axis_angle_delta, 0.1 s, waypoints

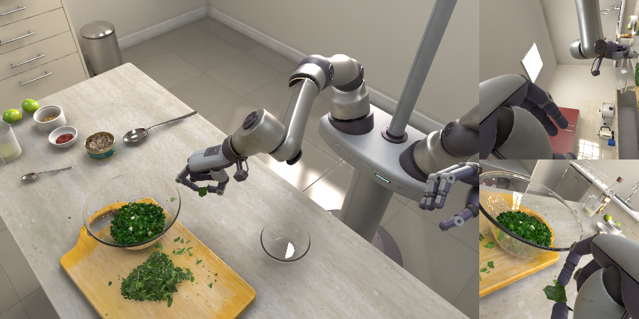R 713 -113 89, 10 -3 -99, 56 -82 8, 2, tips 17 32 113, 25 69 114, 5 32 82, -11 29 72. L 499 328 263, 93 -7 -36, -15 82 -55, 32, tips 16 -27 137, 25 -76 138, 5 -75 138, -14 -77 133. Camera 1040 409 831, -45 -53 -72, -76 65 0

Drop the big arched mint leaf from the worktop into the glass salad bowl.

right position: 2.2 -0.8 3.9; rotation: -0.19 -0.82 0.54 7.1; gripper: 0.1; thumb: 0.0 0.2 -0.1; index: 0.0 -0.4 -0.2; middle: 0.0 0.0 0.1; ring: 0.0 0.0 0.0
left position: 0.0 0.0 0.0; gripper: 3.2; thumb: 0.0 0.0 0.0; index: 0.0 0.0 0.0; middle: 0.0 0.0 -0.1; ring: 0.0 -0.1 0.0
